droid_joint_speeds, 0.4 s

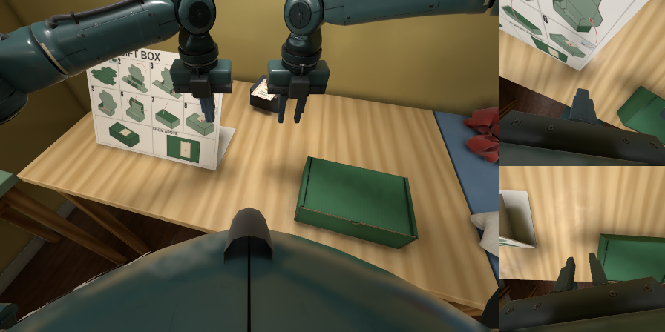R joints 114 21 -120 87 115 -72 56, 500 -90 203, 0 0 -100, 0 -100 0, 26. L joints 89 24 -83 85 89 -97 60, 503 91 203, -1 0 -100, -1 -100 0, 0. Torso joints 465. Base. Head 0 52. Camera 105 1 526, 61 0 -79, 0 -100 0

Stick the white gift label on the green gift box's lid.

[0.00, 0.00, 0.00, 0.00, 0.00, 0.00, 0.00, 0.77, 0.00, 0.00, 0.00, 0.00, 0.00, 0.00, 0.00, 1.00, 0.000, 0.067, 0.088, 0.196, 0.00, 0.00]
